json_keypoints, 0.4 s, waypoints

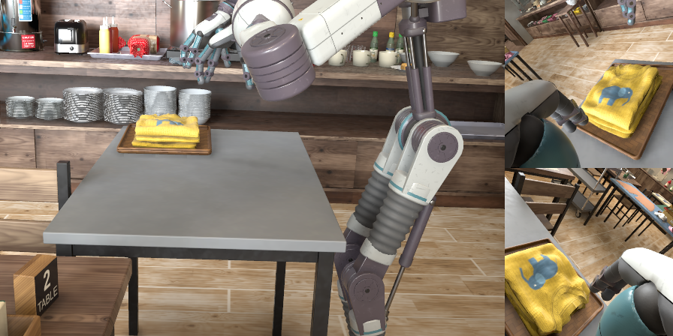R 503 -418 231, 1 -1 -100, 90 43 0, 119, tips 22 -14 152, 30 130 154, 6 130 155. L 446 -49 231, 0 -2 -100, -84 54 -1, 119, tips 21 14 152, 30 -129 154, 6 -130 155. Base. Camera 474 1657 487, -6 -96 -28, -100 5 5
{"right": {"points": [502.5, -417.6, 350.7, 440.5, -448.3, 230.5, 566.0, -388.5, 230.8], "thumb": [21.7, -13.6, 151.9], "index": [30.0, 129.8, 153.5], "middle": [6.1, 130.1, 154.6]}, "left": {"points": [445.8, -46.9, 351.5, 387.0, -11.5, 230.9, 504.3, -86.2, 232.0], "thumb": [21.1, 13.7, 151.7], "index": [30.1, -129.0, 153.8], "middle": [6.0, -130.4, 154.6]}, "base": [0.0, 0.0, 0.000]}

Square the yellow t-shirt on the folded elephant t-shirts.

{"right": {"points": [482.4, -427.3, 351.3, 417.0, -452.1, 231.7, 547.2, -404.9, 230.9], "thumb": [22.0, -13.6, 152.3], "index": [30.1, 130.2, 153.7], "middle": [5.4, 130.2, 154.5]}, "left": {"points": [434.9, -35.8, 354.7, 373.8, -4.6, 234.2, 497.0, -68.9, 235.3], "thumb": [21.2, 13.4, 151.6], "index": [30.3, -129.8, 153.8], "middle": [6.1, -130.6, 154.6]}}
